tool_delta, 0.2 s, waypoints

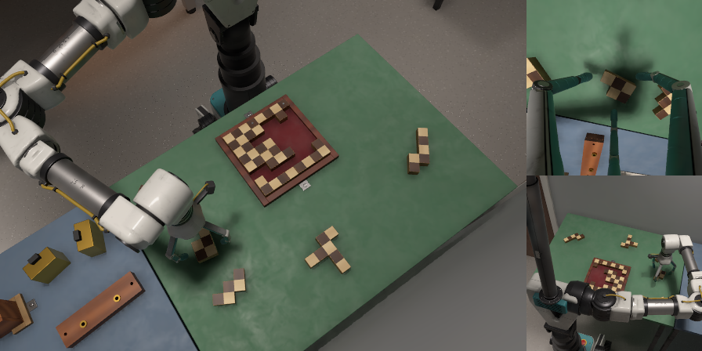R -211 918 229, 0 100 -1, 35 -1 -94, 95, tips 0 -54 199, 47 26 199, -47 27 199. Base. Camera 961, -6 92 39, 100 7 0

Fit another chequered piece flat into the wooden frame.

R499501523500500500499t500501500i500500500m501499501 B500500500
